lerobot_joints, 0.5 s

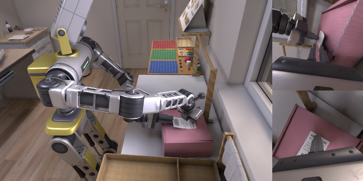R joints 87 14 -111 59 -81 45 0, 615 -42 119, 30 29 -91, 69 -72 0, 0. L joints 43 5 -89 88 -37 -84 4, 502 -47 132, 98 2 -18, -18 -1 -98, 13. Torso joints 434. Base. Camera 418 -803 810, -9 83 -55, 100 6 -6
{"right_j1.pos": 86.9, "right_j2.pos": 14.1, "right_j3.pos": -111.2, "right_j4.pos": 59.1, "right_j5.pos": -81.0, "right_j6.pos": 44.8, "right_j7.pos": 0.0, "right_grip.pos": 0, "left_j1.pos": 42.6, "left_j2.pos": 5.5, "left_j3.pos": -88.6, "left_j4.pos": 87.7, "left_j5.pos": -37.4, "left_j6.pos": -84.2, "left_j7.pos": 4.1, "left_grip.pos": 12, "t1.pos": 433.9, "forward.pos": 0.0, "left.pos": 0.0, "turn_left.pos": 0.0}

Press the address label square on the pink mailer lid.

{"right_j1.pos": 86.8, "right_j2.pos": 14.0, "right_j3.pos": -111.2, "right_j4.pos": 58.8, "right_j5.pos": -80.9, "right_j6.pos": 44.8, "right_j7.pos": -0.2, "right_grip.pos": 1, "left_j1.pos": 40.9, "left_j2.pos": 6.1, "left_j3.pos": -89.5, "left_j4.pos": 92.3, "left_j5.pos": -39.0, "left_j6.pos": -88.0, "left_j7.pos": 2.4, "left_grip.pos": 12, "t1.pos": 433.8, "forward.pos": 0.0, "left.pos": 0.0, "turn_left.pos": 0.0}
